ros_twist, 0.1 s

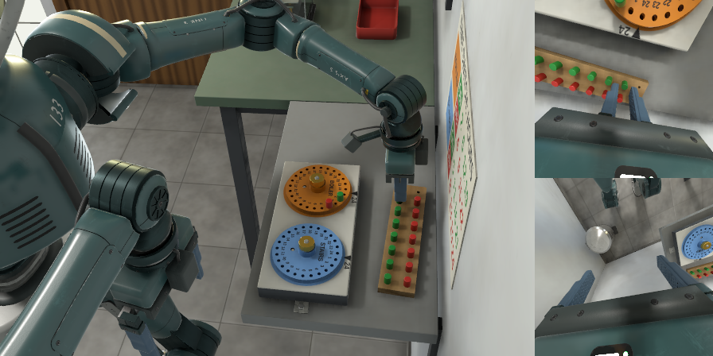R 344 -92 247, 0 0 -100, 0 100 0, 110. L 535 360 49, 6 1 -100, -19 98 0, 20. Base. Camera 653 -405 885, -31 62 -72, 93 36 -9

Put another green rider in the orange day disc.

right_twist: {linear: {x: 0.000, y: 0.000, z: 0.000}, angular: {x: 0.00, y: 0.00, z: 0.00}}
right_gripper: {position: 0.110}
left_twist: {linear: {x: 0.000, y: -0.001, z: -0.060}, angular: {x: 0.00, y: 0.00, z: 0.00}}
left_gripper: {position: 0.020}
cmd_vel: {linear: {x: 0.000, y: 0.000}, angular: {z: 0.00}}
